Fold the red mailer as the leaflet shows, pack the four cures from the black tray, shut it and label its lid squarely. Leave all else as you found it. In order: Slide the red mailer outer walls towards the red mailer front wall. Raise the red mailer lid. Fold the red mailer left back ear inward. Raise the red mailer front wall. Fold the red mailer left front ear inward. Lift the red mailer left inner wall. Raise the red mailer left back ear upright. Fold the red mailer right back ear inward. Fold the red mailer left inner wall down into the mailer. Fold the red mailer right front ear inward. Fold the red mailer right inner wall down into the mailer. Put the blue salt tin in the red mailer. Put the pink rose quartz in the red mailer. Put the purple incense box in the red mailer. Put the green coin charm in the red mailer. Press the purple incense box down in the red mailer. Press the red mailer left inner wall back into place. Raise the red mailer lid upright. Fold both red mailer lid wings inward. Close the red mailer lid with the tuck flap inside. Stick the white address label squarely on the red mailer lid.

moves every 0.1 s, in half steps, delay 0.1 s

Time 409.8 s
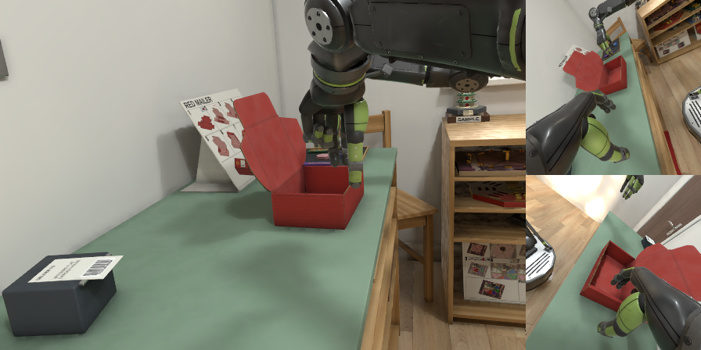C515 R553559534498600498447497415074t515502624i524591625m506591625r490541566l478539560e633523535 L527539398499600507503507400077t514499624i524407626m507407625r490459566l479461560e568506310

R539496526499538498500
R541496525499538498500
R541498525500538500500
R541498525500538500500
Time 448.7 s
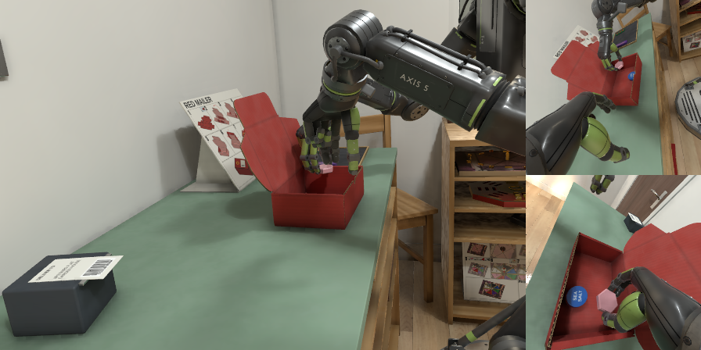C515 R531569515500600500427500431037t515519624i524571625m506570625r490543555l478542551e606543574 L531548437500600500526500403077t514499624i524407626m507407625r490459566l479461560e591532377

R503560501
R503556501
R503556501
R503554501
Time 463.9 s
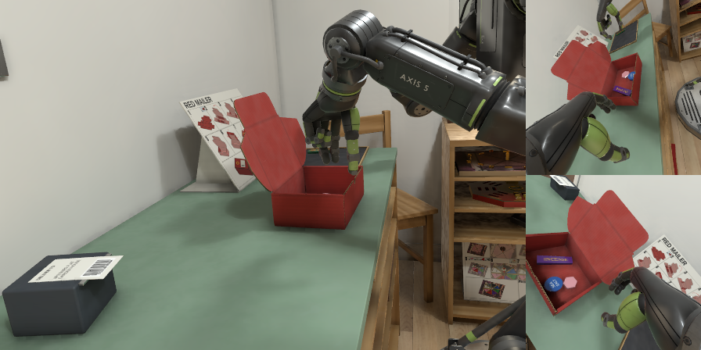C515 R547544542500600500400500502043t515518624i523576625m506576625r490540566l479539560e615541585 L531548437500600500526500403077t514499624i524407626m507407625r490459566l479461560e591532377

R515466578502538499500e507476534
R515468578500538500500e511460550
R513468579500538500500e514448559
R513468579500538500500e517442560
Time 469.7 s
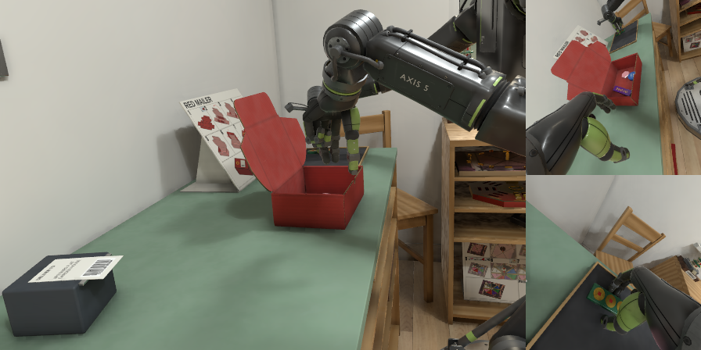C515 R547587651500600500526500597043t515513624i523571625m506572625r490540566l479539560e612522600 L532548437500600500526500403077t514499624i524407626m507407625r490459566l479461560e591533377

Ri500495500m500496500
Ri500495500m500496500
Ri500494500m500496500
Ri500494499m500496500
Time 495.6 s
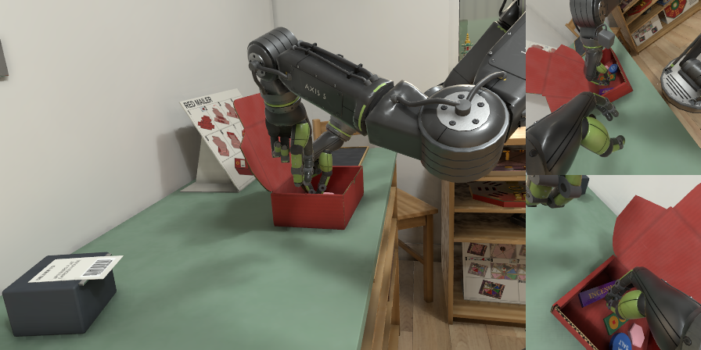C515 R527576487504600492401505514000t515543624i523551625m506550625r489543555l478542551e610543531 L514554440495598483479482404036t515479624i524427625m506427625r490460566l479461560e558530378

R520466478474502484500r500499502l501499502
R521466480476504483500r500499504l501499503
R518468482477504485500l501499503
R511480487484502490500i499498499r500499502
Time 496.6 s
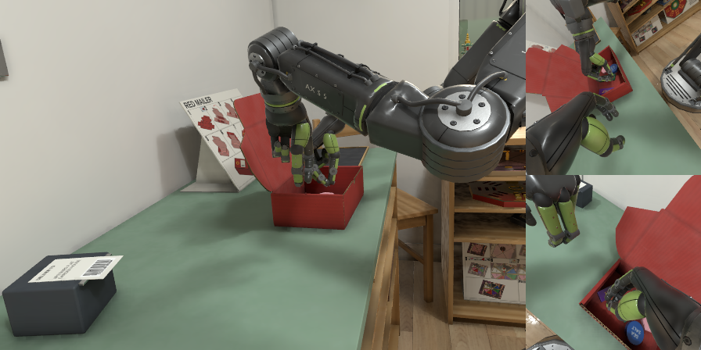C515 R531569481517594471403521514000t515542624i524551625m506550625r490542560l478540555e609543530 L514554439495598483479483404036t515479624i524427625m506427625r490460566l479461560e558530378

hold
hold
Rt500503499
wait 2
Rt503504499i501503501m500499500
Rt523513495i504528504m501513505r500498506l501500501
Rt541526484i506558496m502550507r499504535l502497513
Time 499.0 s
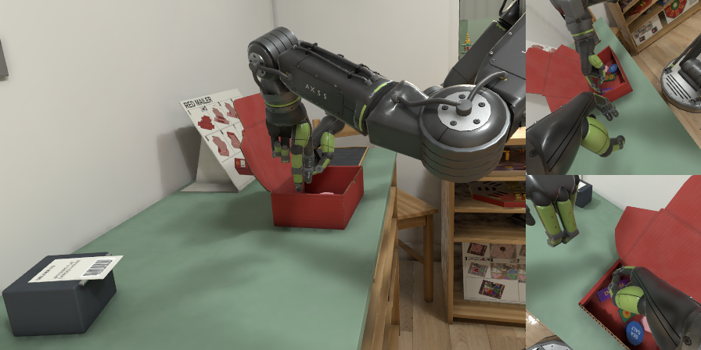C515 R531570481517594472403521514000t533579595i529610621m505540565r490537559l478537555e610544530 L514554439495598483479483404036t515479624i524427625m506427625r490460566l479461560e558530378

R500546504
R501534502
R502516499
hold
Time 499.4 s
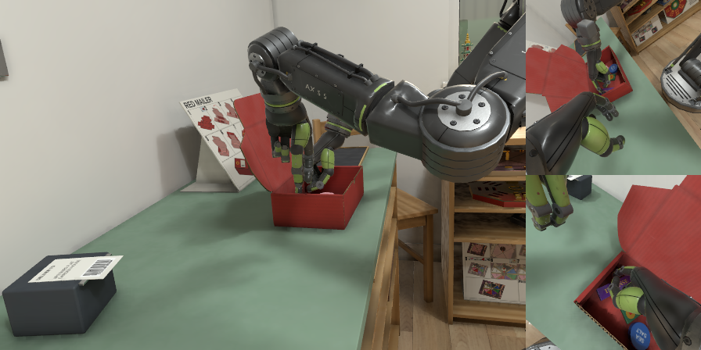C515 R531579482517594472403521513000t533578595i529610621m505540564r490537559l478537555e612545529 L514554439495598483479483404036t515479624i524427625m506427625r490460566l479461560e558530378

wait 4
R501496502
hold
hold
hold
R504510498
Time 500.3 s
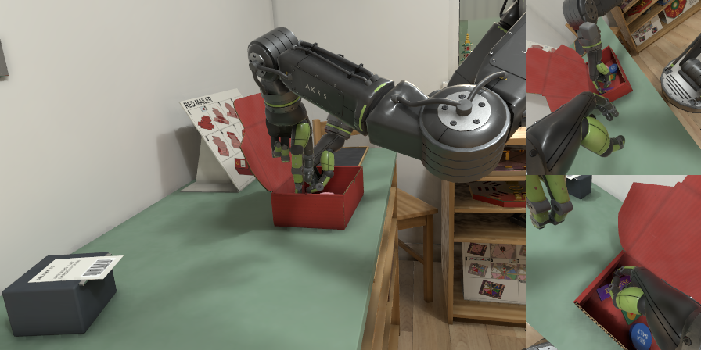C515 R530579482517594472403521514000t533578595i529610621m505540564r490537559l478537555e612545529 L514554439495598483479483404036t515479624i524427625m506427625r490460566l479461560e558530378

R503526496
R503534496
R501530497
R502518499
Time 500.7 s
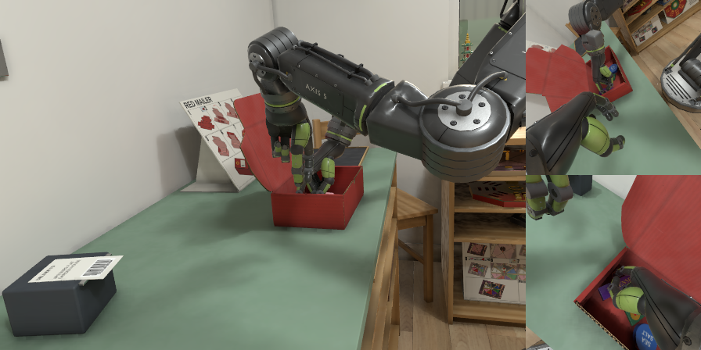C515 R530585481517594472403521514000t533578595i529610621m505540564r490537559l478537555e613547528 L514554439495598483479483404036t515479624i524427625m506427625r490460566l479461560e558530378

R504504503
R510498506
R514498511
R516498514
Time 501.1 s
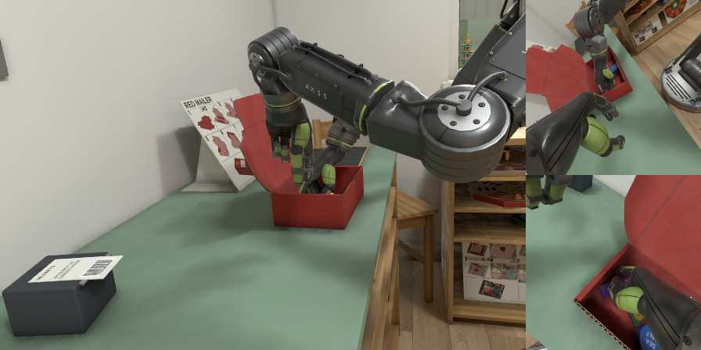C515 R531586482517594472403521514000t533578595i529610621m505540564r490537559l478537555e614548529 L514554439495598483479483404036t515479624i524427625m506427625r490460566l479461560e558530378

R516498514
R516498514
R515498512
R510498511
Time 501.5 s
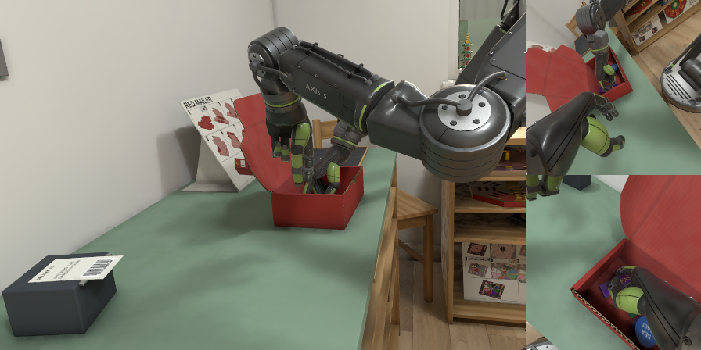C515 R534586485516594472403521514000t533578595i529610621m505540564r490537559l478537555e617548531 L514554440495598483479483404036t515479624i524427625m506427625r490460566l479461560e558530378

R505494504
R499470498
R497444495
R506420504
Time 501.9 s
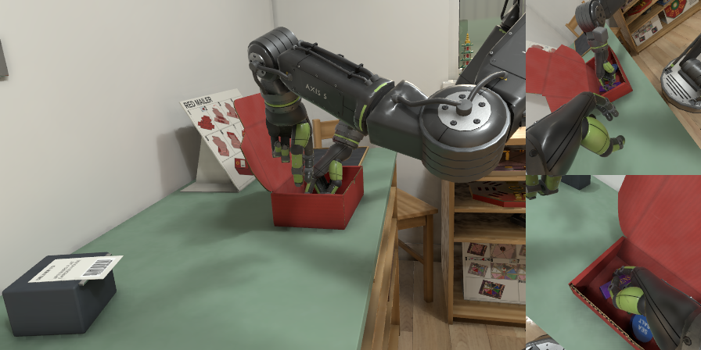C515 R534582485516594472403521514000t533578595i529610621m505540564r490537559l478537555e616547532 L514554440495598483479483404036t515479624i524427625m506427625r490460566l479461560e558530378

R520406512e481478525
R525400519e478464540
R526404520e476458546
R530426532e492468545
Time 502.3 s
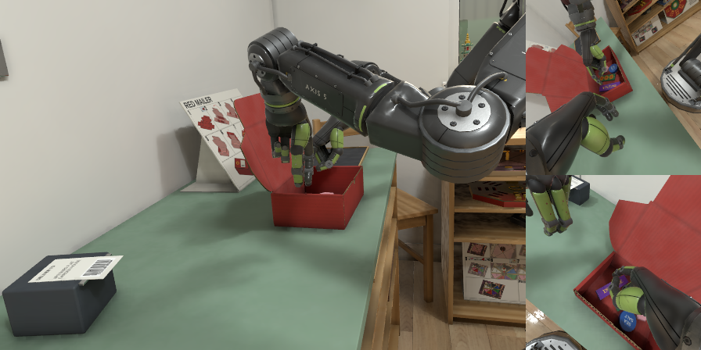C515 R538563487516595472403520514000t533578595i529610621m505540564r490537559l478537555e612541539 L514553439495598483479483404036t515479624i524427625m506427625r490460566l479461560e558529378

R537452546
R541462553
R541464553
R540464551
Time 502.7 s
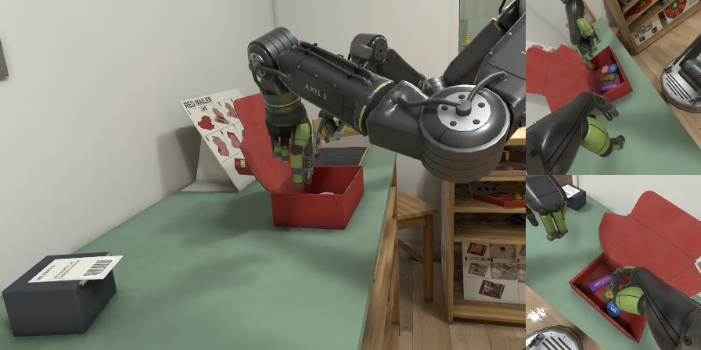C515 R545552497516595472403520514000t533578595i529610621m505540564r490537559l478537555e616538548 L514554440495598483479483404036t515479624i524427625m506427625r490460566l479461560e558530378

R538466548
R524478530
hold
hold
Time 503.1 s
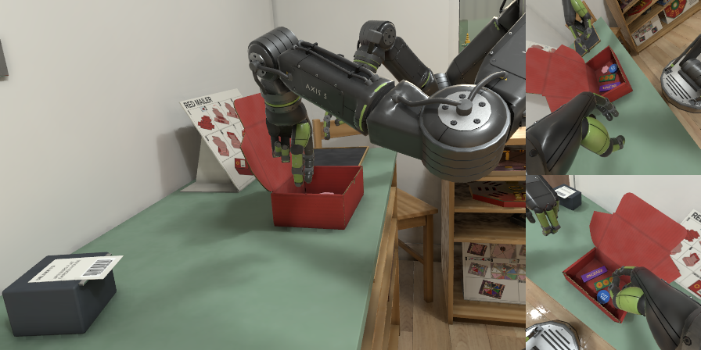C515 R551547505516595471403520514000t533578595i529610621m505540564r490537559l478537555e619537553 L514553440495598483479482404036t515479624i524427625m506427625r490460566l479461560e558530378

hold
hold
hold
Rt500498502i499500500
Rt499485515i498499501m500498511
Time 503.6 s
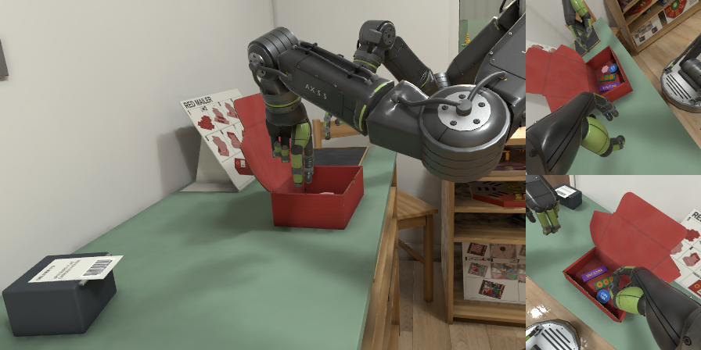C515 R551547505516595472403521513000t533578595i529610621m505540564r490537559l478537555e619537553 L514554440495598483479483404036t515479624i524427625m506427625r490460566l479461560e558530378

Rt494456530i496497503m500510540r500501501l500500501
Rt488431528i496498502m500542556r500501503l501501502
Rt487430513i497495503m502565545r500502506l501501503
Rt488457500i498497501m501554519r500502506l501501503
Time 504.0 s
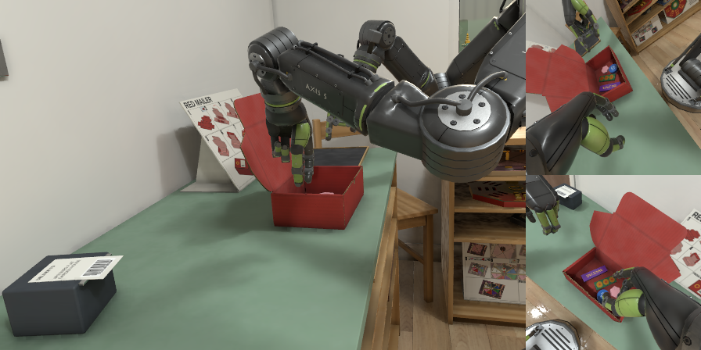C515 R551547505516595472403521513048t525523627i525607624m506564617r490538561l478538556e619537553 L514554440495598483479483404036t515479624i524427625m506427625r490460566l479461560e558530378

Rt493476495l500501503
Rt496490497m500509499l500501501
Rl500501501
hold
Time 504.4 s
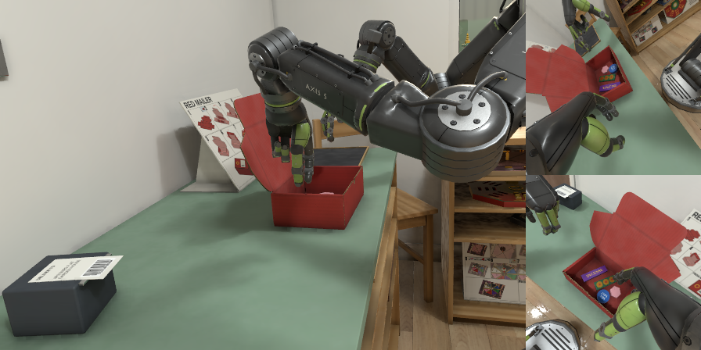C515 R551547505516595472403521513096t515489623i523606624m506605626r490540566l478539559e619537553 L514554440495598483479483404036t515479624i524427625m506427625r490460566l479461560e558530378

hold
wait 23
R489482513503502514500t500504501i500497501m500498500 L509504531506504499500
R473468523507504530500t500509501i500491501m500489499 L517512563512510496500
R469462527508506537500m500489500 L520516578513512495500
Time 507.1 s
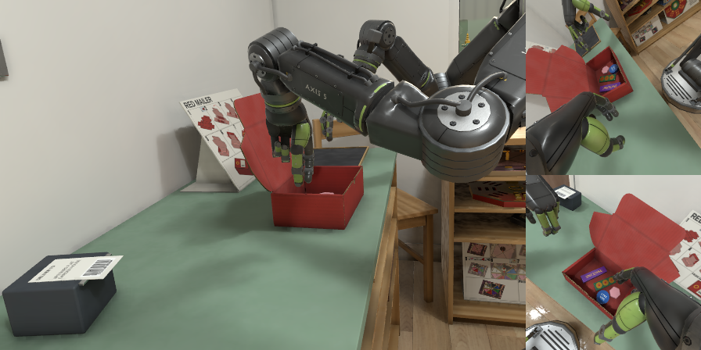C515 R548545506509596473402514515096t515490624i523604625m506604625r490540566l478539560e620536555 L515555444496599486477486404036t515479624i524427625m506427625r490460566l479461560e558531382

R467462528506506538500t500506500i500495500m500495500 L520516578513510495500
R466462526506506538500t500505500i500495500m500496500 L520516575513510495500
R466464526508506537500t500508501m500496500r500500499l501500499 L518516574513510495500
R465464525508506537500t500503500m500497500r499500500l501500500 L518516574513512495500
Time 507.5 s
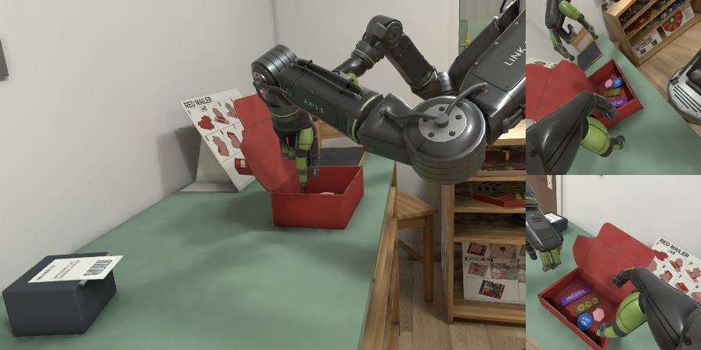C515 R539536513478595479404482520077t515501624i523593625m506593625r490540566l479539560e624537557 L519559463499600497468497405036t515479624i524427625m506427625r490460566l479461560e557535392

R464464525508506537500 L518518570512510496500
R462464526508506537500t500498500 L514530545508506498500
R464466525507506535500 L506544517
R478478514503504523500 L504554503
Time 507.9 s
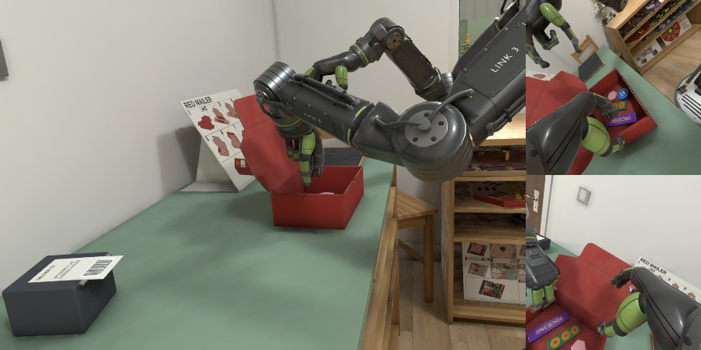C515 R530529519456589485411460522076t515501624i523592625m506592625r490540566l479539560e627538557 L521565473502600503463503407036t515479624i524427625m506427625r490460566l479461560e559537399

L504554500501500502500
L505552502
R502498499 L504550503
L503530501
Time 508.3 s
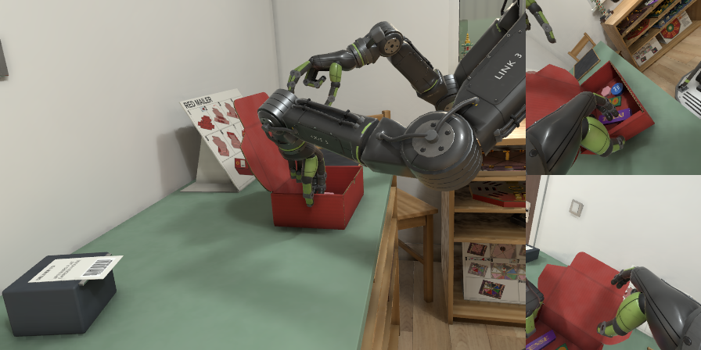C515 R528527520450586486414454522077t515501625i523592625m506592625r490540566l479539560e627539557 L522578474501600503463503407036t515479624i524427625m506427625r490460566l479461560e562540400

L502508499
L502498499
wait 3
R501498497 L501498497
hold
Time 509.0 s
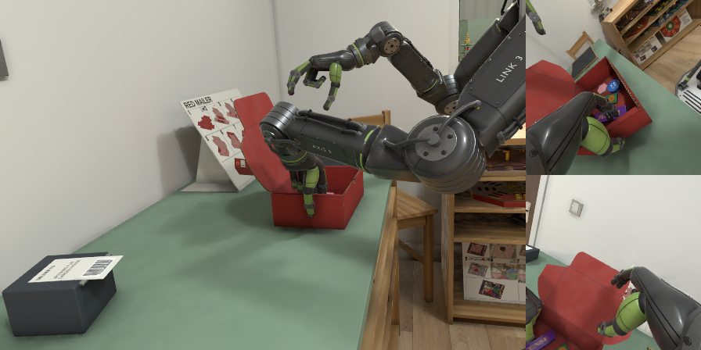C515 R528528520450586486414454522077t515501625i523592625m506592625r490540566l479539560e627539557 L521579474501600503463503407036t515479624i524427625m506427625r490460566l479461560e562541400

hold
hold
Lt500495500i500505500m500505500
hold
Li500505500m500505500
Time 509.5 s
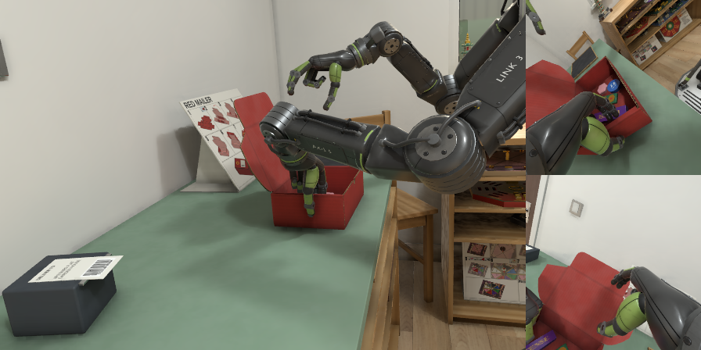C515 R528528520450586486414454522077t515501625i523592625m506592625r490540566l479539560e627539557 L521579474501600503463503407028t515475624i524432625m506432625r490460566l479461560e562541400

Lt500496500i500505500m500505500
Lt500501500i500505500m500505500
Li500505500m500505500
R502500499 Li500505500m500505500
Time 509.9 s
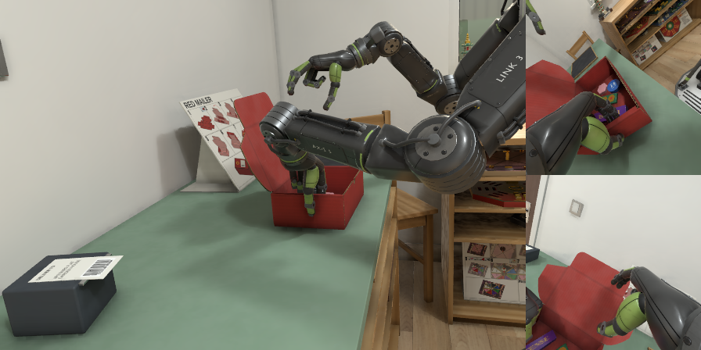C515 R528527520450586486414454522077t515501625i523592625m506592625r490540566l479539560e627539557 L521579474501600503463503407023t515475624i524437625m506437625r490460566l479461560e562541400

Li500505500m500505500
Li500505500m500505500
Li500506500m500505500
Li500506500m500505500
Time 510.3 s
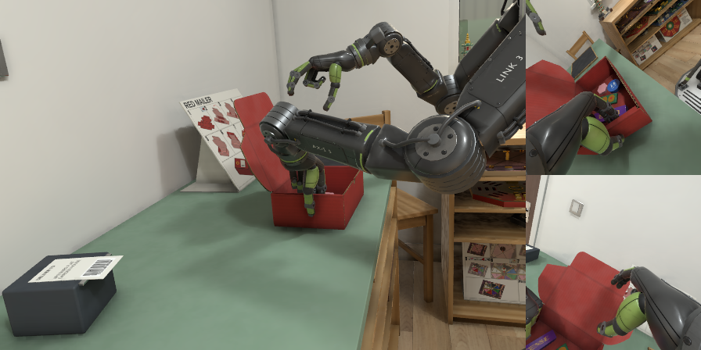C515 R528528520450586486414454522077t515501625i523592625m506592625r490540566l479539560e627539557 L521579474501600503463503407017t515476624i524443626m506444625r490460566l479461560e562541400

Li500506500m500505500
Lt500497500i500502500m500501500l500500499
Lt501489498i499505498m500504498r500499499
Lt502478494i497509495m499508495r500500497l501500497
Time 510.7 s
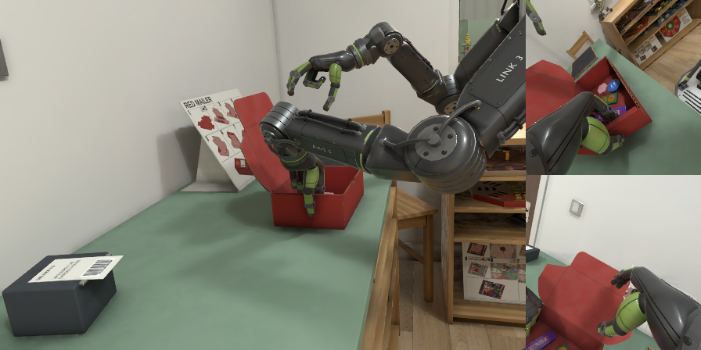C515 R528528520450586486414454522077t515501625i523592625m506592625r490540566l479539560e627539557 L521579474501600503463503407010t515473624i524449625m506448625r490460566l478461559e562541400

Lt503469489i496513494m499513493
Lt503471489i496514494r500500497l501499497
Li497515493m499512493r500500497l501500497
L500500500i499516493m499513493r500500497l500500498
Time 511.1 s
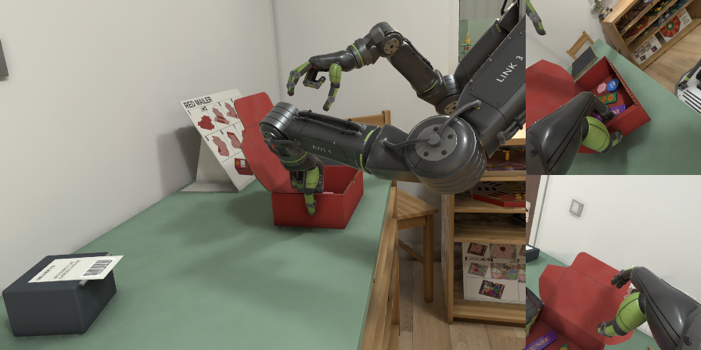C515 R528528520450586486414454522077t515501625i523592625m506592625r490540566l479539560e627539556 L521579474501600503463503407004t515469624i520450625m506450624r491460562l479460556e562541400

L500508500r500500497l500500498
L502512499i496514493m499512493r499500497l500500498
hold
Lt502471488r500499498l500499498
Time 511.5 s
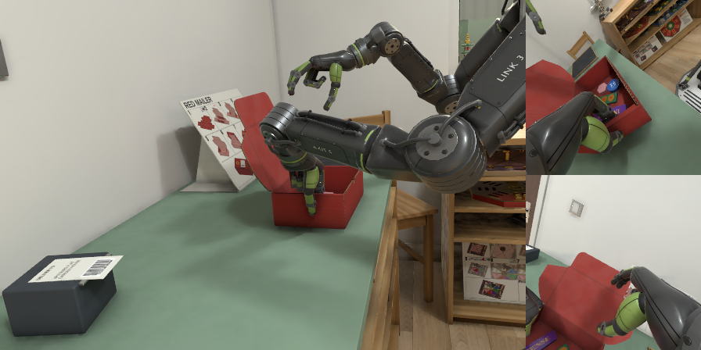C515 R528528520450586486414454522077t515501625i523592625m506592625r490540566l479539560e627539556 L522580474501600504463504407003t515469624i520451625m504451624r490460558l479461553e562541400

hold
hold
R475496504503502514500 Lt502472489i500515493r499499499l500499499
R448492509507504526500
